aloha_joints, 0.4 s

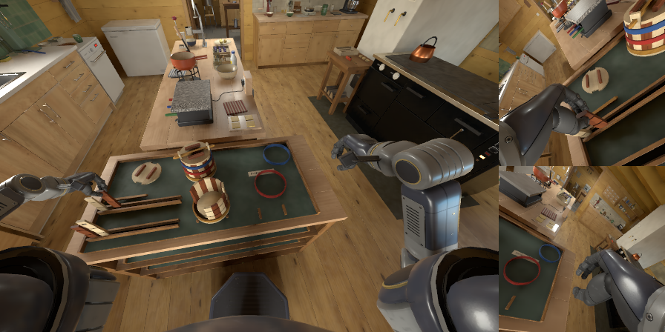R joints 66 47 -50 132 41 -100 23, 431 -268 388, 21 0 -98, 98 0 21, 23, tips 15 28 124, 24 66 125, 7 66 125, -10 40 66, -22 39 59. L joints 90 86 -114 69 112 -31 -27, 435 591 190, -1 0 -100, -99 -11 1, 5, tips 15 -37 124, 24 -57 126, 6 -57 125, -10 -40 59, -21 -40 53. Torso joints 757. Base. Head 0 52. Camera 108 2 772, 62 0 -78, 0 -100 0
[1.579, 1.497, -1.994, 1.205, 1.956, -0.546, -0.476, 0.05, 0.015, -0.037, 0.124, 0.024, -0.057, 0.126, 0.006, -0.057, 0.125, -0.010, -0.040, 0.059, -0.021, -0.040, 0.053, 1.157, 0.813, -0.880, 2.298, 0.715, -1.741, 0.396, 0.24, 0.015, 0.028, 0.124, 0.024, 0.066, 0.125, 0.007, 0.066, 0.125, -0.010, 0.040, 0.066, -0.022, 0.039, 0.059, 0.757, 0.000, 0.000, 0.000, 0.002, 0.900]

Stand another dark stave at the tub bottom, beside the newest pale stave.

[1.553, 1.699, -2.233, 1.611, 1.780, -0.272, -0.100, 0.00, 0.016, -0.049, 0.121, 0.022, -0.050, 0.124, 0.006, -0.052, 0.122, -0.010, -0.042, 0.056, -0.021, -0.041, 0.051, 1.151, 0.822, -0.873, 2.294, 0.720, -1.745, 0.400, 0.24, 0.015, 0.028, 0.124, 0.024, 0.066, 0.125, 0.007, 0.066, 0.125, -0.010, 0.041, 0.065, -0.022, 0.039, 0.059, 0.754, 0.000, 0.000, 0.000, 0.003, 0.900]
